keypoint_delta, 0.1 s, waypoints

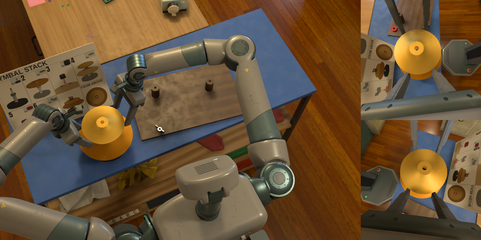R -183 1555 822, -27 94 -19, -56 0 83, 72. L -314 1556 732, 29 94 19, 56 0 -83, 72. Base. Camera 1719, 2 89 46, 100 -2 0

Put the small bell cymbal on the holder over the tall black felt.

R496524497495499501499498494 L498523499498500504502500495 B499500500
